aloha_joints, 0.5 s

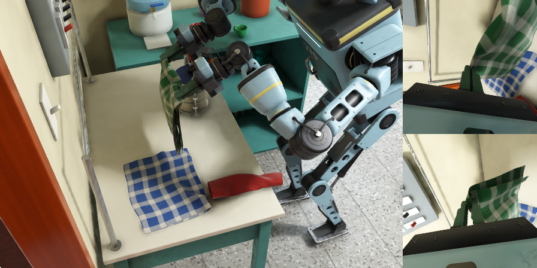R joints 147 18 -113 101 -131 67 8, 655 -55 415, 88 0 -47, -47 0 -88, 12. L joints 100 30 -55 108 25 -89 -34, 658 152 416, 88 0 -47, -47 0 -88, 2. Torso joints 389. Base. Camera 841 1068 1145, -19 -70 -69, -96 29 -3
[1.740, 0.526, -0.951, 1.886, 0.439, -1.545, -0.597, 0.02, 2.558, 0.320, -1.981, 1.758, -2.287, 1.178, 0.142, 0.11, 0.389, 0.000, 0.000, 0.000]

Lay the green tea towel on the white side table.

[1.742, 0.522, -0.953, 1.880, 0.438, -1.544, -0.598, 0.04, 2.556, 0.323, -1.982, 1.755, -2.288, 1.174, 0.140, 0.08, 0.389, -0.059, 0.062, -0.001]
